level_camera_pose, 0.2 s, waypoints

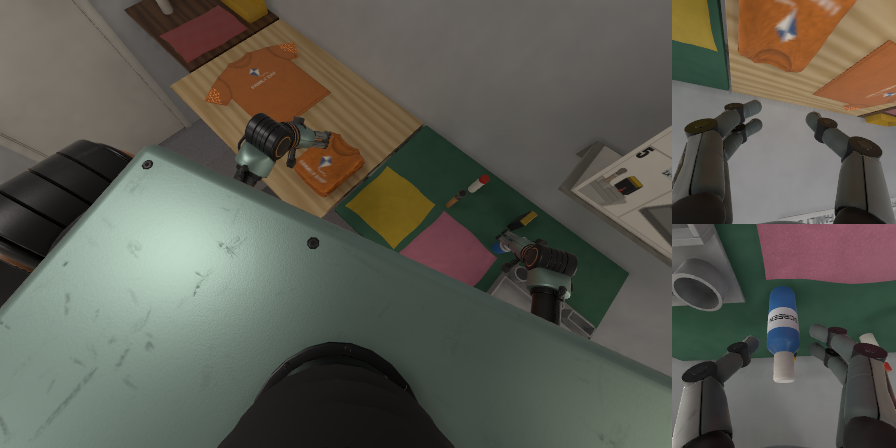R 586 724 165, 38 85 37, -70 0 71, 56, tips 0 -37 145, 12 36 146, -12 36 146. L -65 543 459, 31 71 64, -90 0 43, 49, tips 0 33 146, 12 -32 147, -12 -32 147. Base. Camera 817, 0 95 31, 100 0 0
R647681291538585537430500571056t500500500i500500500m500500500 L484636365531571564410500543049t500500500i500500500m500500500 B500500500

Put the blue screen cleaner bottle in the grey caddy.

R648684293538585537430500571047t500505500i500495500m500495500 L484636365531571564410500543050i500499500m500499500
